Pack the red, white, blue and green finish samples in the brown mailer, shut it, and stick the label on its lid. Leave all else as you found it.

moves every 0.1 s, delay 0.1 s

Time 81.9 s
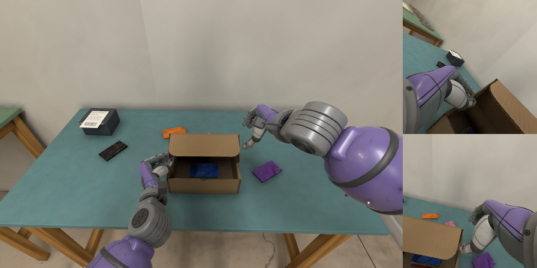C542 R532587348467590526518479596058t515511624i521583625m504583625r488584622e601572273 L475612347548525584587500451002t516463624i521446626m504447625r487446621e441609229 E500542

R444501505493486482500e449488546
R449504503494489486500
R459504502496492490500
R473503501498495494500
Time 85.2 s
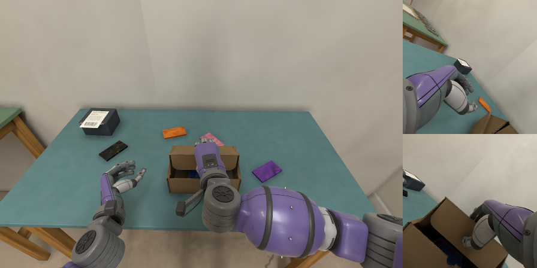C542 R502610345500578562483438577033t516526624i521574625m504573625r488570622e580587276 L454610335548525584587500450025t515473625i521433625m504432625r487432621e422602215 E500542

R501510497498500500500i500495500m500498500
R501505499488501500500
R501502501478501500500t499504499m500499500e500489514
R501502500472500500500t499503499
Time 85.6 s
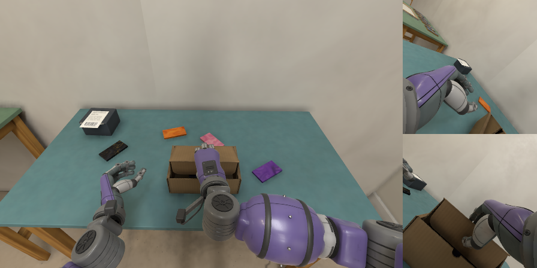C542 R502613343500580561484440579034t515525624i521574626m504573625r488569622e580588275 L454610335548525584587500450025t515473625i521433625m504432625r487432621e422602215 E500542

R501503499470500500500t499502499i500497499
R501504499472500500500t499501500i500499500m500501500
R500505499474500500500t499501500e494486516
R500506499479500500500t501503500i500497500m500498500
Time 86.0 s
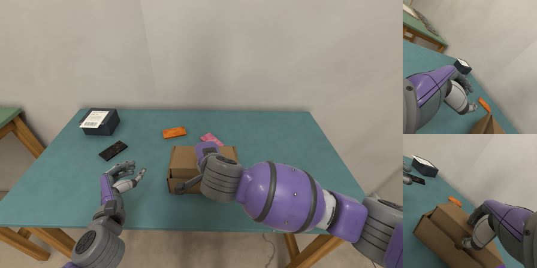C542 R502615341500597524484476596037t515523624i521574625m504574625r488569622e579582282 L454610335548525584587500450025t515473625i521433625m504432625r487432621e422602215 E500542

R500507499483500500500
R500509499487500500500r500499500
R500509499491500500500t500497500i500497500r500504500
R500508499
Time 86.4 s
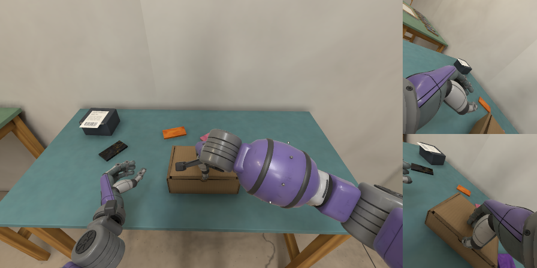C542 R502618340500600499484501599033t515525624i521574626m504572625r488569622e576579286 L454610335548525584587500450025t515473625i521433625m504432625r487432621e422602215 E500542

R500506500
Ri500498499
hold
R500500500
